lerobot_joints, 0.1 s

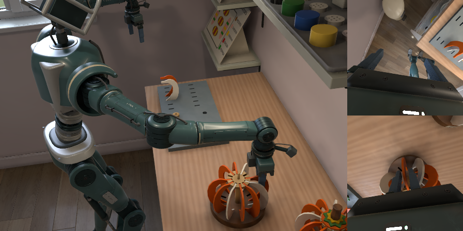R joints 87 78 -94 56 -86 83 5, 400 -662 980, 0 0 -100, -46 -89 0, 20. L joints 107 64 -97 99 -81 98 -145, 453 344 1106, 0 0 -100, 0 -100 0, 110. Torso joints 452. Base. Camera -226 -1319 1902, 37 72 -59, 86 -50 -7
{"right_j1.pos": 86.7, "right_j2.pos": 78.3, "right_j3.pos": -94.2, "right_j4.pos": 55.7, "right_j5.pos": -86.2, "right_j6.pos": 83.3, "right_j7.pos": 4.7, "right_grip.pos": 18, "left_j1.pos": 107.5, "left_j2.pos": 63.8, "left_j3.pos": -96.7, "left_j4.pos": 98.8, "left_j5.pos": -81.1, "left_j6.pos": 97.6, "left_j7.pos": -144.8, "left_grip.pos": 100, "t1.pos": 451.7, "forward.pos": 0.0, "left.pos": 0.0, "turn_left.pos": 0.0}

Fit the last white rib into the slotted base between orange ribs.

{"right_j1.pos": 90.5, "right_j2.pos": 78.9, "right_j3.pos": -92.2, "right_j4.pos": 57.1, "right_j5.pos": -88.8, "right_j6.pos": 88.5, "right_j7.pos": 4.7, "right_grip.pos": 24, "left_j1.pos": 107.4, "left_j2.pos": 63.8, "left_j3.pos": -96.7, "left_j4.pos": 98.8, "left_j5.pos": -81.1, "left_j6.pos": 97.6, "left_j7.pos": -144.8, "left_grip.pos": 100, "t1.pos": 451.8, "forward.pos": 0.0, "left.pos": 0.0, "turn_left.pos": 0.0}
